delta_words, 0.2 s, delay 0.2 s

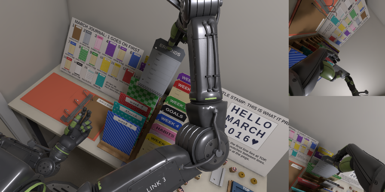R 154 350 499, -13 99 7, 45 0 89, 0, tips 15 42 123, 24 52 125, 7 53 124, -10 43 56, -22 41 51. L -112 623 383, 37 -84 40, -33 -52 -79, 31, tips 15 -23 124, 24 -70 126, 6 -70 125, -10 -40 66, -21 -39 59. Base. Camera 824, 15 77 62, 98 -19 0

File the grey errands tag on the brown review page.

R left 99 down 17 near 5 tipnear 7 ccw 1 tipleft 7t505532482i495482491m498485491r500500500l500500500 L up 2 tipaway 1t500500500r500500500l500500500 B500500500
